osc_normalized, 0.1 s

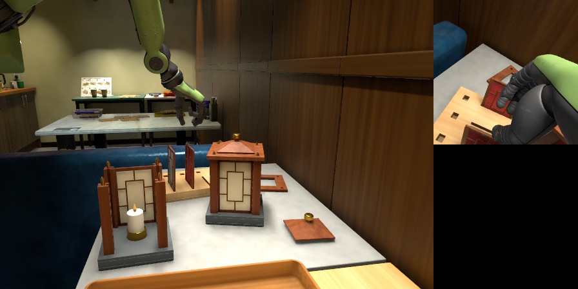R 517 -315 238, 5 24 -97, 94 -33 -3, 23, tips 15 28 124, 24 66 125, 6 66 125, -10 40 66. Base. Camera -12 -1107 402, 61 75 -25, 78 -63 0

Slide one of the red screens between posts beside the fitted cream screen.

[0.000, 0.000, -0.007, 0.000, 0.000, 0.000, 0.53, 0.000, 0.000, 0.000, 0.000, 0.000, 0.000, 0.000, 0.000, 0.000, 0.000, 0.000, 0.000, 0.000, 0.000, 0.000]
